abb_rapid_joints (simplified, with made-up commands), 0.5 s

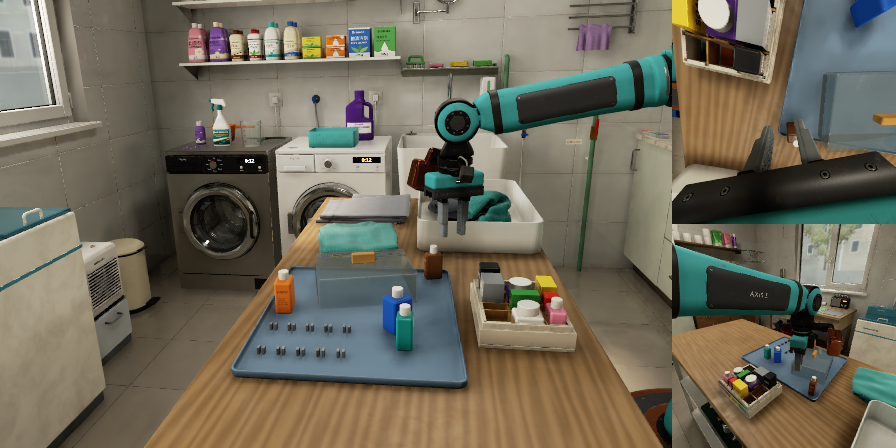R joints -8 -3 104 1 79 64, 619 77 955, 0 1 -100, 84 54 1, 30. Base. Camera 541 1150 1293, 28 -91 -29, -96 -29 -3
MoveAbsJ [-7.5,-3.1,103.6,0.7,79.1,64.5], v10, fine, tool0;
g_MoveTo 29.9;
Set_base [0.0,0.0,0.0];

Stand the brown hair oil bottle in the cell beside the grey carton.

MoveAbsJ [-3.2,0.6,102.0,0.1,77.0,71.1], v150, fine, tool0;
Set_base [0.1,0.2,0.0];
